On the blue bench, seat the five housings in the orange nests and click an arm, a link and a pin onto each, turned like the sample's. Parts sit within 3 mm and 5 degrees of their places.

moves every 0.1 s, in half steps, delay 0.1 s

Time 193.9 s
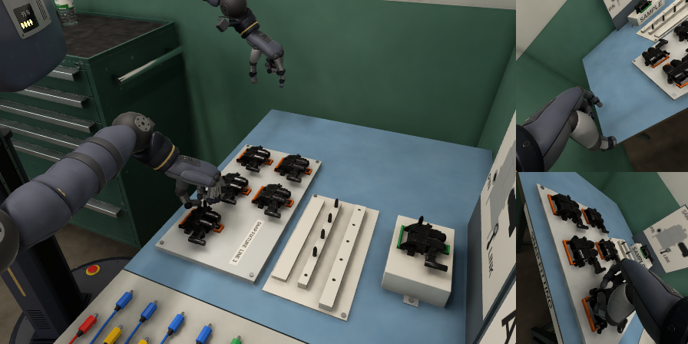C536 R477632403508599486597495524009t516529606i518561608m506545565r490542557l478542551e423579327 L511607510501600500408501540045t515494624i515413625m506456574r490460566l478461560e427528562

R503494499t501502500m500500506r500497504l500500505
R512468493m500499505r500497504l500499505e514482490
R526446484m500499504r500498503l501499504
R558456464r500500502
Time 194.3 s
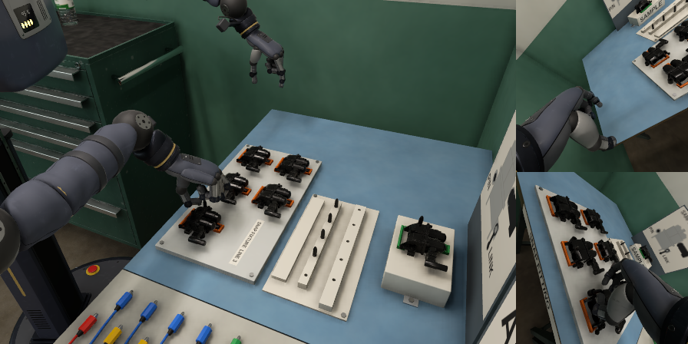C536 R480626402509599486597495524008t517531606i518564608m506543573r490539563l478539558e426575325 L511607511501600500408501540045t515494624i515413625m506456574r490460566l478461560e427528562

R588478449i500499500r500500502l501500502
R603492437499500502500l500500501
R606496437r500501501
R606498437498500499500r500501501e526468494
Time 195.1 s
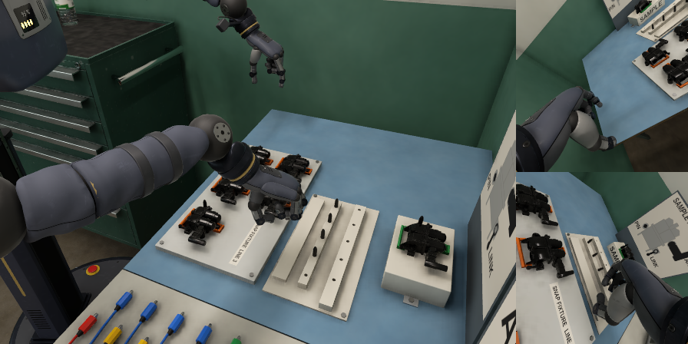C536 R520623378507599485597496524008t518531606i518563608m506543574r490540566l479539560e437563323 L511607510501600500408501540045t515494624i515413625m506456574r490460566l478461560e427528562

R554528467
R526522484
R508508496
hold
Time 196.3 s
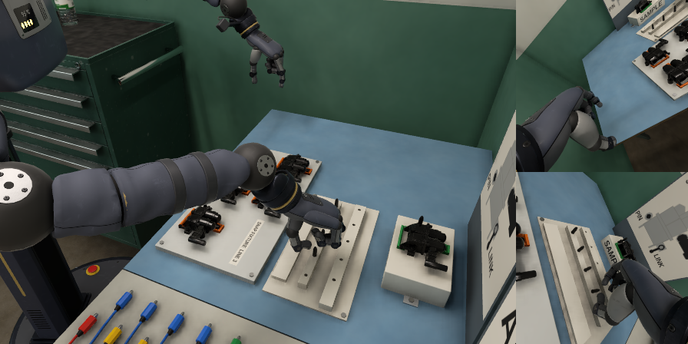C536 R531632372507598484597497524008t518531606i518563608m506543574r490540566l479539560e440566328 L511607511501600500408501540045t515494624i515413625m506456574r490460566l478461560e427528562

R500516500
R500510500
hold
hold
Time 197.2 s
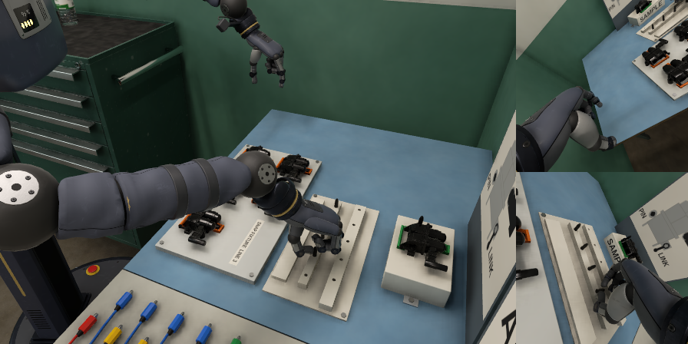C536 R531634372507598484597497524001t518535606i518558608m506543574r490540566l479539560e440567329 L511607510501600500408501540045t515494624i515413625m506456574r490460566l478461560e427528562

R500500500t500502500i500495500
Rt500500501i499500500
Rt500500499i500499498r500500499
Rt501502498i501497497m500500497r500500497l501500497
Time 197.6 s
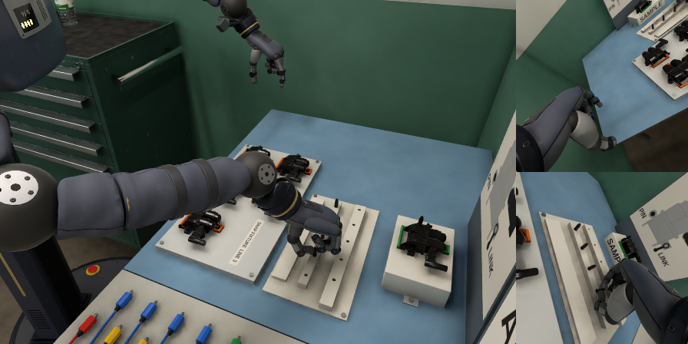C536 R531634372507598484597497524000t517535606i519556608m506544574r490540566l479539560e440567329 L511607511501600500408501540045t515494624i515413625m506456574r490460566l478461560e427528562

hold
Rt500503499i500496499m500500497r500500497
Rm500500497r500500497l500500497
Rm500500497
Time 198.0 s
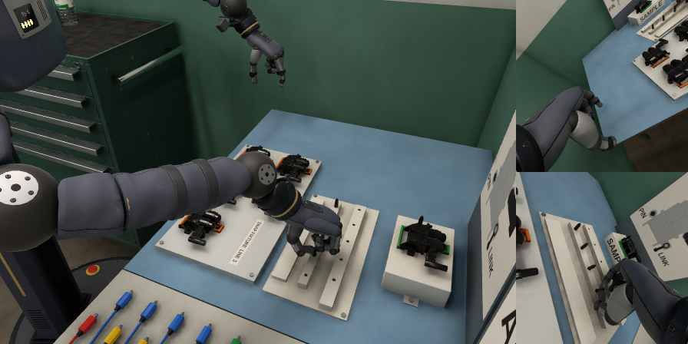C536 R531634372507598484597497524000t518536606i519554607m507544570r490540562l479539556e440567329 L511607510501600500408501540045t515494624i515413625m506456574r490460566l478461560e427528562

Rt500505498i501495498m500500497r500500497
R500492500t501512494i502489494m500500497r499501498l500501499
R499478502t503519488i504483488l500501499
R494450508t503520487i504482486m500501498r500501498l500501498e504476483
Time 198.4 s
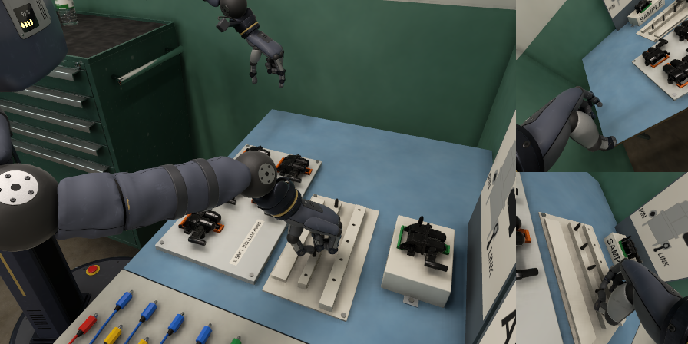C536 R531632372507598484597497524000t518537606i520554608m507544566r490541559l479540554e440566329 L511607510501600500408501540045t515494624i515413625m506456574r490460566l478461560e427528562

R487432520t503521486i504480485m500501498r500501498
R471442546m500501498r500501498l500501498
R454466575m500500498
R445486591500500500500r500501499l500501499
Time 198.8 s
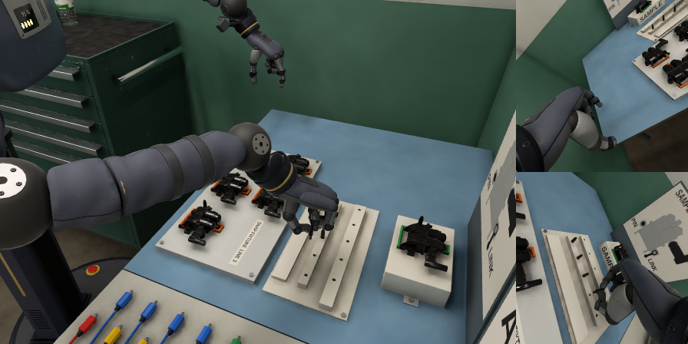C536 R525621382508598484597496524000t517537606i519554608m507545564r490542557l478541552e440564327 L511607510501600500408501540045t515494624i515413625m506456574r490460566l478461560e427528562

R444496593
R443502594
R443500594e514524541
R442500593
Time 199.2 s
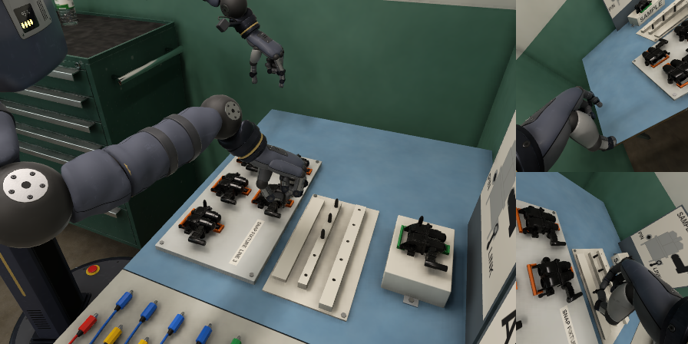C536 R513621402508598484597496524000t517537606i519554609m507545563r490542556l478542551e442570335 L511607510501600500408501540045t515494624i515413625m506456574r490460566l478461560e427528562

R443500594
R443502594500500500500
R443500594
R443504592e508528566
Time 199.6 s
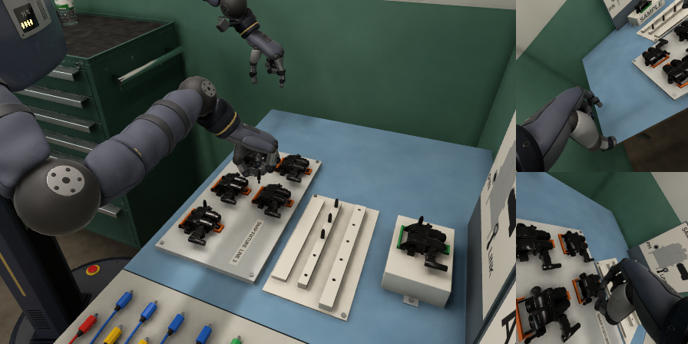C536 R502621419508598484597496524000t517537606i519554609m507545563r490542556l478542551e444577347 L511607511501600500408501540045t515494624i515413625m506456574r490460566l478461560e427528562

R446512587e507524565
R462532563e498524549
R478546536
R489534512
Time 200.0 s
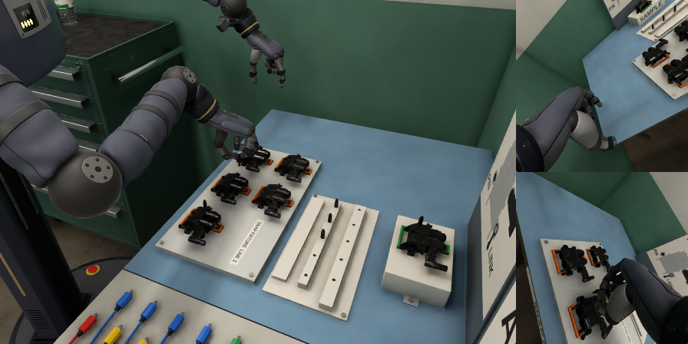C536 R492627436508598483597496524000t517537606i519554609m507545563r490542556l478542551e444582358 L511607511501600500408501540045t515494624i515413625m506456574r490460566l478461560e427528562

R498510503501498498500
hold
hold
R495500494
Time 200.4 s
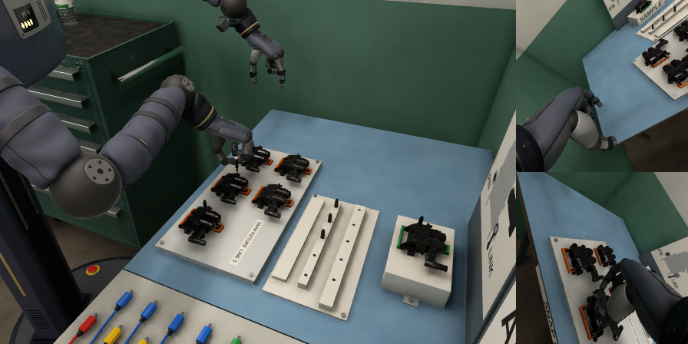C536 R492628436509598484597495525000t517537606i519554609m507545563r490542556l478542551e444582359 L511607510501600500408501540045t515494624i515413625m506456574r490460566l478461560e427528562

R492500487501500498500
R491502484
R493502488503500499500
R496502492
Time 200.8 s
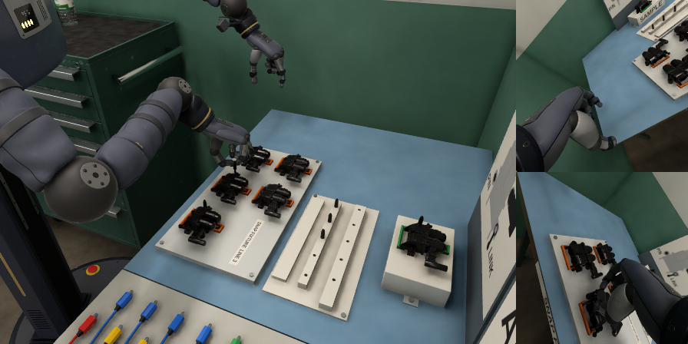C536 R490628433510598485597494525000t517537606i519554609m507545563r490542556l478542551e442583355 L511607510501600500408501540045t515494624i515413625m506456574r490460566l478461560e427528562

hold
R500504500
R500504500
R500504500
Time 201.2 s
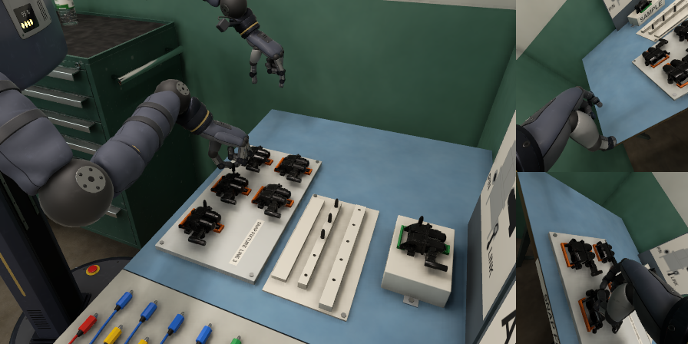C536 R490629433510598485597494525000t517537606i519554609m507545563r490542556l478542551e442583355 L511607511501600500408501540045t515494624i515413625m506456574r490460566l478461560e427528562

R500504500t503519488i504482487m500501499r500501499
R498508499t503520487i504482486
R498512499t504521486i505481485
hold
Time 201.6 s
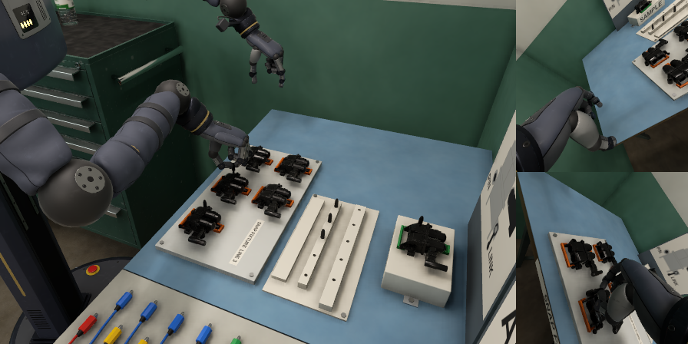C536 R490629433510598486597494525000t517537606i519553608m507545562r490543556l478542551e441583355 L510607510501600500408501540045t515494624i515413625m506456574r490460566l478461560e427528562

hold
R498508499
R498504499
R501500503
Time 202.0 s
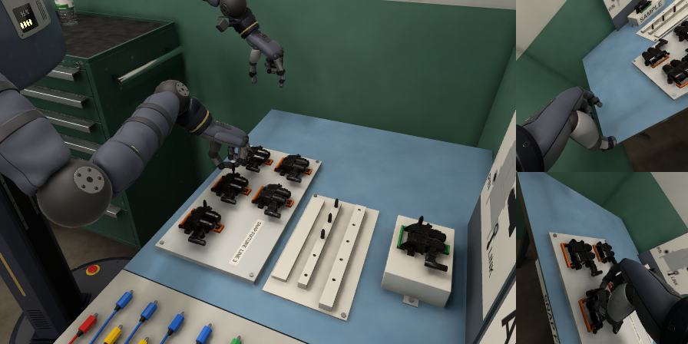C536 R490629433510598486597494525000t517537606i519553608m507545562r490543556l478542551e441583355 L511607510501600500408501540045t515494624i515413625m506456574r490460566l478461560e427528562

R502496504
R506496509
R508496513t503517489i504484488
R507498512t502513492i503488491m500500499r499501499l500501499
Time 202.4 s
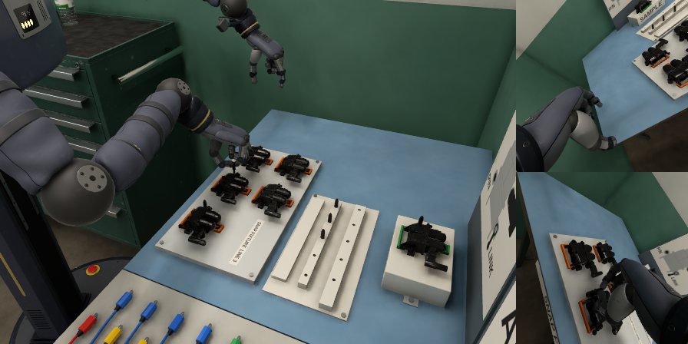C536 R491628435509598485597494525000t517537606i519553608m507545562r490543556l478542551e442583357 L511607510501600500408501540045t515494624i515413625m506456574r490460566l478461560e427528562

R506500509t502510494i502490493
Ri502490494
R502498501m500500501r500499500
hold
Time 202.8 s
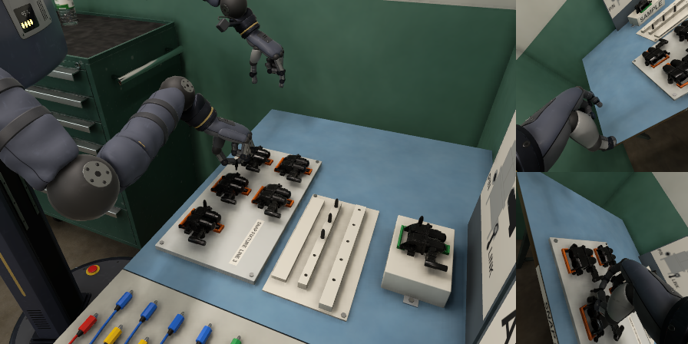C536 R492628436509598485597494525000t518536606i520553609m507545561r489544555l478543550e443583358 L511607511501600500408501540045t515494624i515413625m506456574r490460566l478461560e427528562

hold
R501500498492500497500
R501498498485500494500
R500498500482502495500e514492522
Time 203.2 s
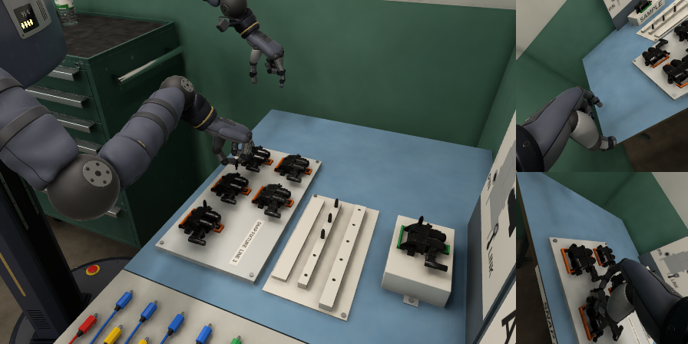C536 R492628436511598482597494525000t518536606i520553609m507546562r490543555l478543550e444583360 L511607510501600500408501540045t515494624i515413625m506456574r490460566l478461560e427528562

R498500499483502496500
R501498498489500498500
hold
hold
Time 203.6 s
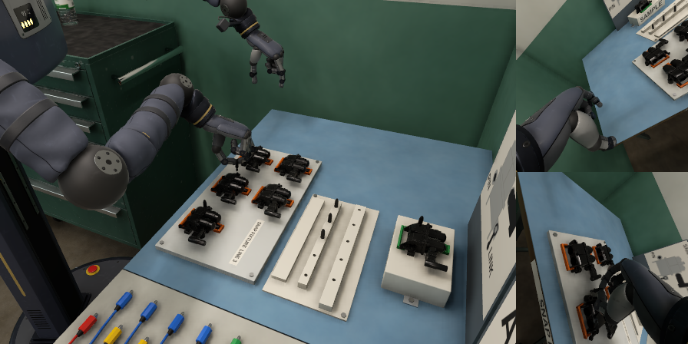C536 R493627435513595472597494525000t518536606i520553609m507546562r490543555l478543550e446582362 L511607511501600500408501540045t515494624i515413625m506456574r490460566l478461560e427528562

hold
R495502494
R491502489499500497500
R490502486
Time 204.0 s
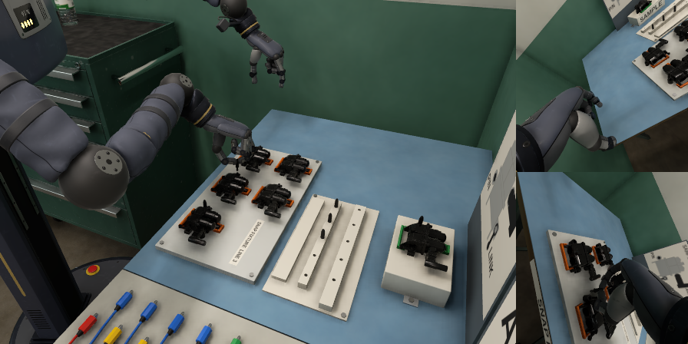C536 R492628434514595472597493525000t518536606i520553609m507546562r490543555l478543550e445582361 L511607511501600500408501540045t515494624i515413625m506456574r490460566l478461560e427528562

R492500487
R494502491
hold
R500504500
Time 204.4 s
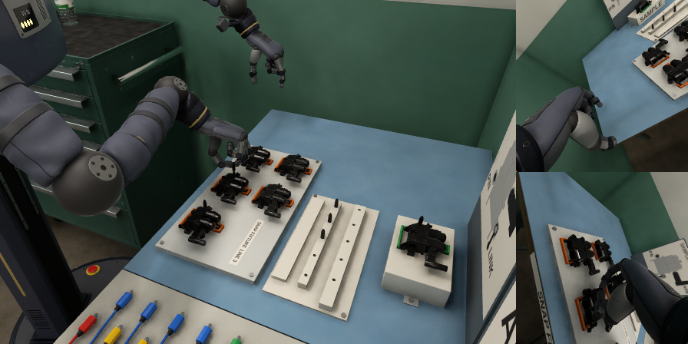C536 R490628432514595472596493525000t518536606i520553609m507546562r490543555l478543550e444582359 L511607510501600500408501540045t515494624i515413625m506456574r490460566l478461560e427528562

R500504500
R500504500
R500504500
R500506500
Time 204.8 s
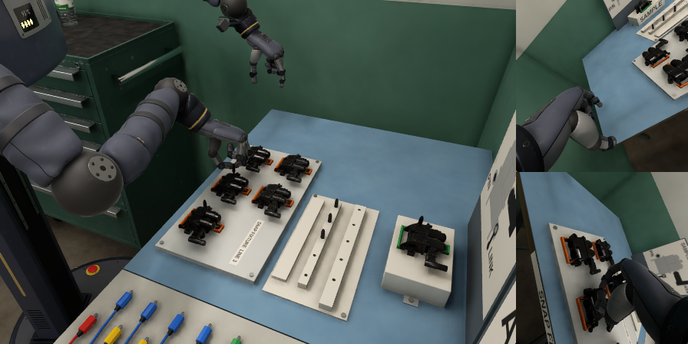C536 R491629432514595472596493525000t518537606i520553609m507546562r490543555l478543550e444582360 L511607511501600500408501540045t515494624i515413625m506456574r490460566l478461560e427528562

R498508499
Rt502511494i501489492l501499501
Rt502513493i502487491
Rt502515491i502485489
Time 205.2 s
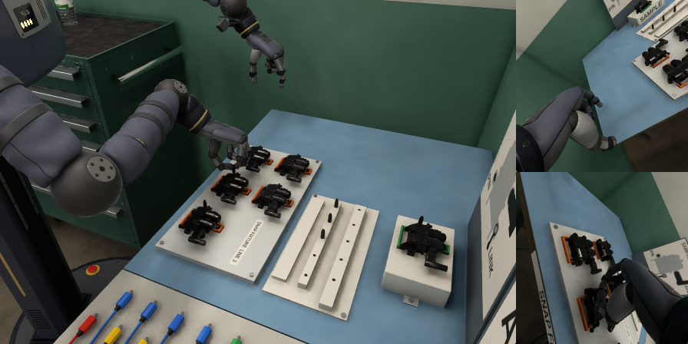C536 R490629432515595472596493525000t518537606i519553609m507546562r490543555l478542551e444583359 L511607511501600500408501540045t515494624i515413625m506456574r490460566l478461560e427528562

Rt503517490i503484488
Rt504520487i505481485
R500508500t504521486
R500512500
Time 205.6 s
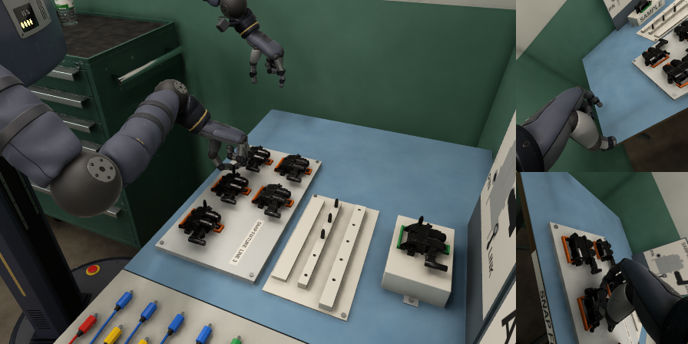C536 R490630432515595472597493525000t517537606i519553608m507546562r490543555l478542551e443583360 L511607511501600500408501540045t515494624i515413625m506456574r490460566l478461560e427528562

R500514500t504521487
R501516498
R499520497
R499522497
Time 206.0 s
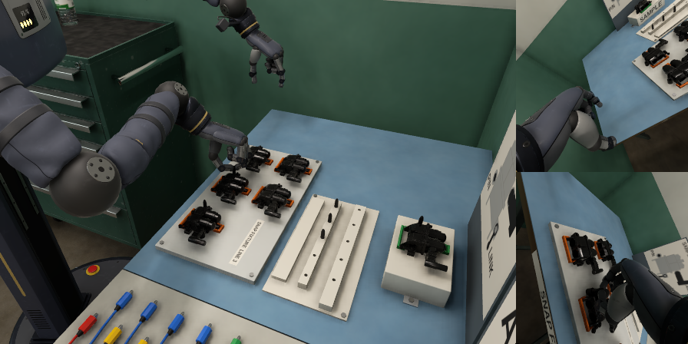C536 R491631432515595473596492525000t517537606i519554608m507546562r490543555l478542551e443583360 L510607510501600500408501540045t515494624i515413625m506456574r490460566l478461560e427528562

R499524497
R499518497
R499520497
R499522497
